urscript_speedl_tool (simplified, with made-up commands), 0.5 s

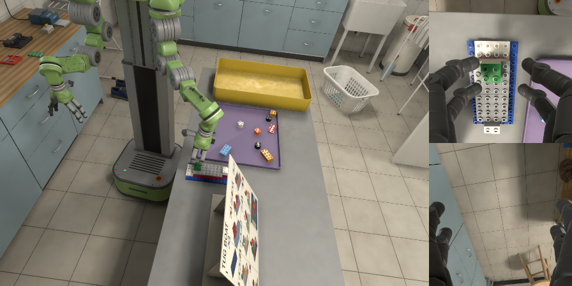R -609 937 1047, 0 100 0, 97 0 -24, 126, tips 18 -74 147, 18 74 147, -18 74 147, -18 -74 147. L 2 952 844, -17 99 1, 10 0 99, 49, tips 18 32 147, 18 -33 147, -18 -32 147, -18 31 147. Base. Camera 1044, 6 71 70, 100 -8 0

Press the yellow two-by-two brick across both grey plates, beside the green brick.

right: speedl(in_tool([0.001, 0.000, 0.000, 0.00, 0.00, 0.00]), a=5)
right: rq_move(0)
right: set_thumb([0.000, 0.000, 0.000])
right: set_index([0.000, 0.000, 0.000])
right: set_middle([0.000, 0.000, 0.000])
right: set_ring([0.000, 0.000, 0.000])
left: speedl(in_tool([-0.133, 0.179, -0.027, -0.01, 0.01, 0.07]), a=5)
left: rq_move(176)
left: set_thumb([0.000, -0.005, 0.000])
left: set_index([0.000, 0.004, 0.000])
left: set_middle([0.000, 0.005, 0.000])
left: set_ring([0.000, -0.004, 0.000])
set_base([0.000, 0.000, 0.000])
